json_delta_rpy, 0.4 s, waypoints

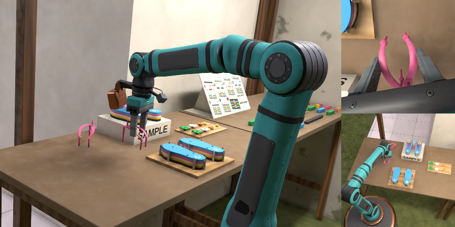R 516 60 117, 1 1 -100, -56 83 0, 57. Camera -636 732 526, 80 -55 -25, -54 -83 11

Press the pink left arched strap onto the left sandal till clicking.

{"arm": {"position": {"x": -69.6, "y": -149.4, "z": 6.8}, "rotation": {"roll": -0.6, "pitch": 0.7, "yaw": -14.6}, "grip": 0.43}}
